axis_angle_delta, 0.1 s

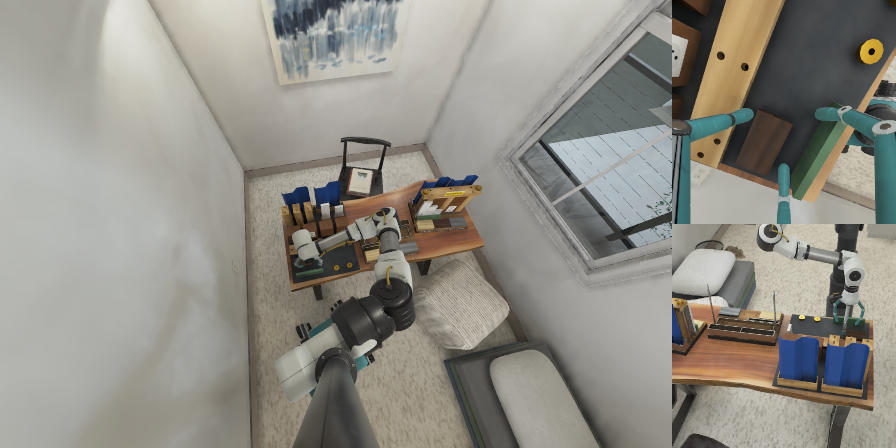R 427 -102 816, -1 0 -100, -91 40 1, 88, tips 0 -50 200, 44 25 199, -44 25 199. Base. Camera 31 -40 2011, 39 -22 -89, -50 -86 0

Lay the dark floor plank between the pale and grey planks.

position: 1.5 3.2 -1.6; rotation: 0.04 -0.12 0.99 5.0; gripper: 8.8; thumb: 0.0 0.0 0.0; index: -0.1 0.0 0.0; middle: 0.0 -0.1 0.0
base: 0.0 0.0 0.0
